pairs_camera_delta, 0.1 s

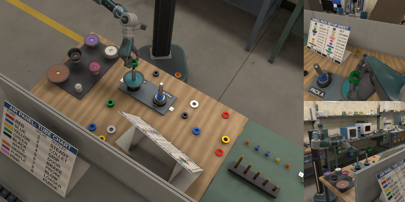R -86 -186 1816, 38 70 60, -55 69 -46, 21, tips 16 21 107, 17 71 108, 6 45 63, -10 43 56, -22 41 51. Base. Camera 2506, 4 -52 -85

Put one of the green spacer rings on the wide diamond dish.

position x=+0 y=+6 z=+7 rotation rx=+0.0 ry=-0.2 rz=+0.3 grip=-15 thumb thumb_x=+1 thumb_y=+5 thumb_z=-2 index index_x=+1 index_y=-6 index_z=-2 middle middle_x=+0 middle_y=+0 middle_z=+0 ring ring_x=+0 ring_y=+0 ring_z=+0 little little_x=+0 little_y=+0 little_z=+0 | base forward=+0 left=+0 turn_left=+0.0
